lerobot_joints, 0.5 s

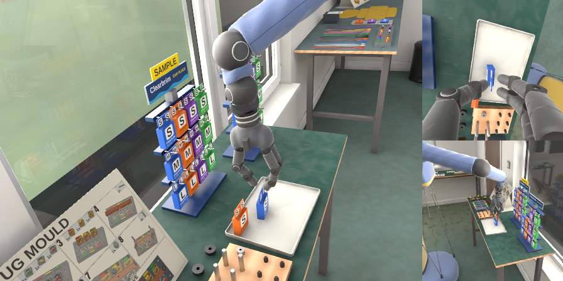R joints 79 28 -108 91 -71 -5 -42, 714 -135 123, -12 -2 -99, -96 -26 12, 17, tips 0 -20 177, 15 19 178, -15 20 178. Torso joints 915. Base. Camera 325 494 692, 57 -65 -50, -80 -59 -13
{"j1.pos": 79.2, "j2.pos": 28.4, "j3.pos": -108.3, "j4.pos": 91.3, "j5.pos": -71.0, "j6.pos": -4.7, "j7.pos": -42.0, "grip.pos": 11, "thumb_x.pos": 0.0, "thumb_y.pos": -20.3, "thumb_z.pos": 176.9, "index_x.pos": 15.2, "index_y.pos": 19.2, "index_z.pos": 178.4, "middle_x.pos": -15.2, "middle_y.pos": 19.6, "middle_z.pos": 178.5, "t1.pos": 915.2, "forward.pos": 0.0, "left.pos": 0.0, "turn_left.pos": 0.0}

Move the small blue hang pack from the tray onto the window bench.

{"j1.pos": 77.3, "j2.pos": 27.4, "j3.pos": -109.0, "j4.pos": 88.8, "j5.pos": -69.6, "j6.pos": -5.8, "j7.pos": -43.2, "grip.pos": 11, "thumb_x.pos": 0.0, "thumb_y.pos": -21.1, "thumb_z.pos": 176.9, "index_x.pos": 15.2, "index_y.pos": 19.1, "index_z.pos": 178.5, "middle_x.pos": -15.2, "middle_y.pos": 19.5, "middle_z.pos": 178.5, "t1.pos": 915.2, "forward.pos": 0.0, "left.pos": -0.1, "turn_left.pos": 0.0}
